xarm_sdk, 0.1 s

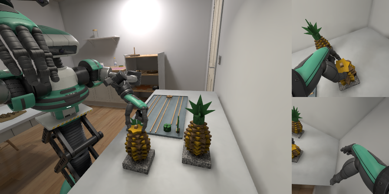R 548 -248 429, 0 0 -100, 100 0 0, 96, tips 15 -12 123, 21 106 124, 4 106 125, -13 107 122, -28 104 102. L 585 -5 171, 12 -38 -91, -96 -27 -2, 27, tips 15 -17 124, 15 -74 125, 6 -45 62, -10 -42 56, -22 -42 51. Base. Camera 887 -351 468, -54 76 -35, 83 56 -7
right.set_servo_cartesian([547.9, -248.2, 428.8, 179.8, 0.0, 90.0])
right.set_gripper_position(850)
right.move_thumb(15.0, -12.0, 123.1)
right.move_index(21.1, 105.6, 124.2)
right.move_middle(4.0, 106.3, 125.3)
right.move_ring(-12.5, 106.7, 121.6)
right.move_little(-28.1, 104.4, 102.2)
left.set_servo_cartesian([584.7, -5.1, 171.2, -178.9, -23.8, -74.8])
left.set_gripper_position(241)
left.move_thumb(15.1, -17.4, 124.1)
left.move_index(14.9, -74.5, 125.4)
left.move_middle(6.3, -44.7, 62.3)
left.move_ring(-9.8, -42.3, 56.1)
left.move_little(-22.0, -41.6, 51.1)
base.move(0.0, 0.0, 0.0)

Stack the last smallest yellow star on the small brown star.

right.set_servo_cartesian([547.8, -248.3, 428.8, 179.8, 0.0, 90.0])
right.move_thumb(14.9, -12.0, 123.1)
left.set_servo_cartesian([585.0, -5.2, 169.4, -179.0, -23.8, -74.7])
left.set_gripper_position(247)
left.move_thumb(15.0, -16.3, 124.1)
left.move_index(14.9, -75.5, 125.4)
left.move_middle(6.3, -44.7, 62.2)
left.move_ring(-9.9, -41.8, 56.5)
left.move_little(-21.7, -41.6, 51.1)
base.move(0.0, 0.1, 0.0)
